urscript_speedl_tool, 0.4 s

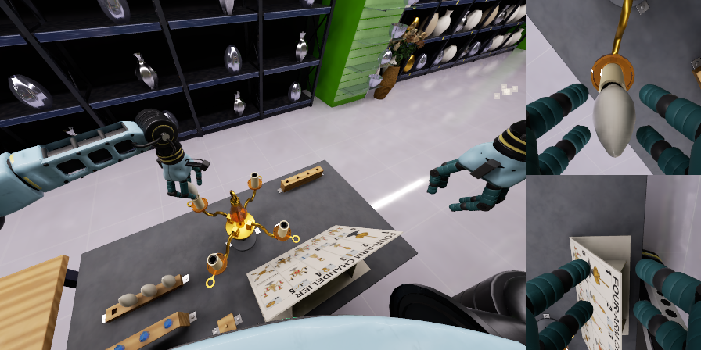R 423 337 223, 0 100 0, 44 0 -90, 33, tips 18 -25 131, 19 24 131, -19 24 131, -19 -24 131. L -227 452 323, 1 100 -1, -14 -1 -99, 36, tips 19 27 131, 19 -26 131, -19 -26 131, -19 27 131. Base. Head -10 50. Camera 736, 0 77 64, 100 0 0

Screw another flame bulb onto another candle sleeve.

speedl(in_tool([0.000, 0.000, 0.000, 0.00, 0.00, 0.00]), a=5) # right
rq_move(179) # right
set_thumb([0.000, 0.000, 0.000]) # right
set_index([0.000, 0.000, 0.000]) # right
set_middle([0.000, 0.000, 0.000]) # right
set_ring([0.000, 0.000, 0.000]) # right
speedl(in_tool([-0.022, 0.068, -0.136, 0.01, 0.00, -0.12]), a=5) # left
rq_move(172) # left
set_thumb([0.000, 0.000, 0.000]) # left
set_index([0.000, 0.000, 0.000]) # left
set_middle([0.000, 0.000, 0.000]) # left
set_ring([0.000, 0.000, 0.000]) # left
set_base([0.000, 0.000, 0.000])
set_head([0.00, 0.00])
